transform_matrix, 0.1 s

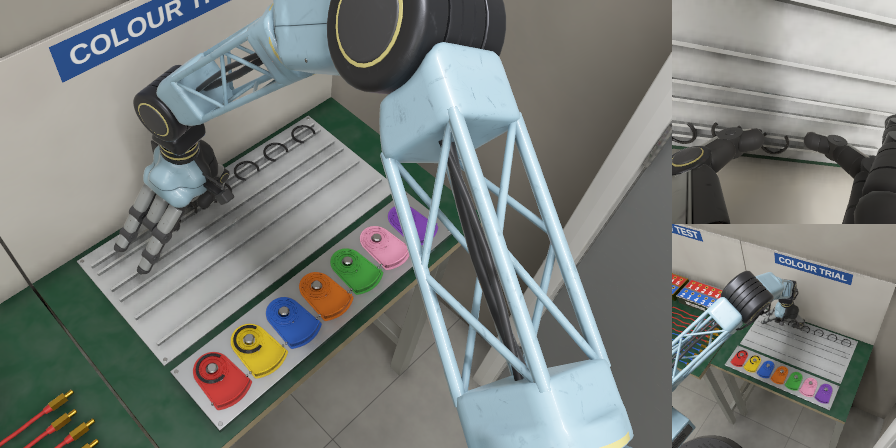R 842 -45 34, 5 3 -100, -25 97 2, 48, tips 0 -36 158, 30 125 157, 0 35 160, -30 122 159. Camera 187 172 951, 44 -38 -81, -58 -81 6
matrix: -0.967 -0.252 0.045 0.842 -0.251 0.967 0.034 -0.045 -0.052 0.022 -0.998 0.034; gripper: 0.048; thumb: 0.000 -0.036 0.158; index: 0.030 0.125 0.157; middle: 0.000 0.035 0.160; ring: -0.030 0.122 0.159

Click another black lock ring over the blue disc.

matrix: -0.990 -0.134 0.051 0.871 -0.133 0.991 0.026 -0.050 -0.054 0.019 -0.998 0.023; index: 0.030 0.124 0.156; ring: -0.030 0.125 0.156
